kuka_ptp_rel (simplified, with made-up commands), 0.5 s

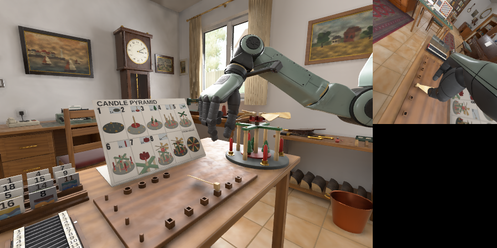R joints -55 15 110 26 -97 -40, 293 474 174, 3 0 -100, -24 97 -1, 15, tips 19 32 149, 20 80 150, 8 53 89, -13 49 79. Torso joints 670. Camera -105 724 273, 92 -35 -16, -35 -94 -1

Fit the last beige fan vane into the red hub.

PTP_REL {A1 -2.56, A2 -1.80, A3 -11.27, A4 0.12, A5 11.36, A6 -4.10}
GRIP(14.9)
